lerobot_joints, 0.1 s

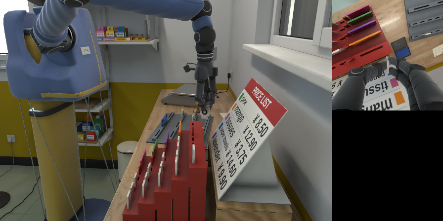R joints 117 45 -120 91 -75 21 62, 841 -372 278, 2 8 -100, 30 95 8, 0, tips 0 -11 176, 15 10 178, -15 12 177. Torso joints 833. Base. Camera 950 -1421 586, -23 92 -30, 97 24 -1
{"j1.pos": 116.8, "j2.pos": 44.7, "j3.pos": -120.4, "j4.pos": 90.6, "j5.pos": -74.8, "j6.pos": 20.5, "j7.pos": 61.7, "grip.pos": 0, "thumb_x.pos": 0.0, "thumb_y.pos": -11.2, "thumb_z.pos": 176.0, "index_x.pos": 15.2, "index_y.pos": 10.1, "index_z.pos": 178.1, "middle_x.pos": -15.2, "middle_y.pos": 11.7, "middle_z.pos": 177.1, "t1.pos": 832.8, "forward.pos": 0.0, "left.pos": 0.0, "turn_left.pos": 0.0}

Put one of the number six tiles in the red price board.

{"j1.pos": 116.8, "j2.pos": 46.2, "j3.pos": -119.9, "j4.pos": 89.2, "j5.pos": -76.4, "j6.pos": 19.7, "j7.pos": 67.6, "grip.pos": 0, "thumb_x.pos": 0.0, "thumb_y.pos": 14.5, "thumb_z.pos": 161.8, "index_x.pos": 15.2, "index_y.pos": -11.3, "index_z.pos": 167.5, "middle_x.pos": -15.2, "middle_y.pos": -5.7, "middle_z.pos": 168.7, "t1.pos": 832.8, "forward.pos": 0.0, "left.pos": 0.0, "turn_left.pos": 0.0}
